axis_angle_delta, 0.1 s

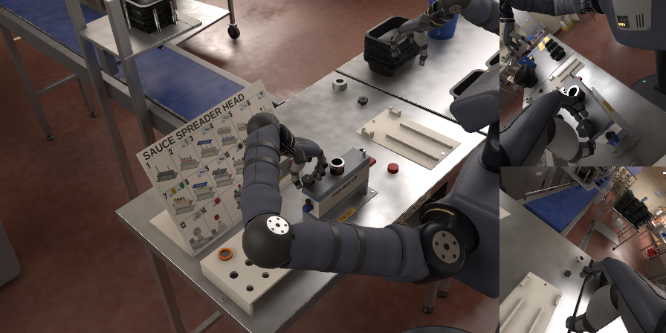R 460 -359 245, 0 1 -100, 100 -9 0, 71, tips 15 4 125, 24 90 125, 6 90 126, -10 40 66, -21 39 60. L 426 148 162, -1 1 -100, 23 97 1, 40, tips 15 -19 124, 24 -74 125, 6 -74 125, -10 -41 66, -21 -39 60. Base. Camera -195 908 1070, 55 -51 -66, -73 -68 -9

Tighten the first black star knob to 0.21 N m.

right position: 0.1 0.0 0.0; gripper: 7.1; thumb: 0.0 0.0 0.0; index: 0.0 0.0 0.0; middle: 0.0 0.0 0.0; ring: 0.0 0.0 0.0; little: 0.0 0.0 0.0
left position: 0.0 -0.1 0.0; rotation: -0.01 -0.03 1.00 26.6; thumb: 0.0 0.0 0.0; index: 0.0 0.0 0.0; middle: 0.0 0.0 0.0; ring: 0.0 0.0 0.0; little: 0.0 0.0 0.0
base: 0.0 0.0 0.0
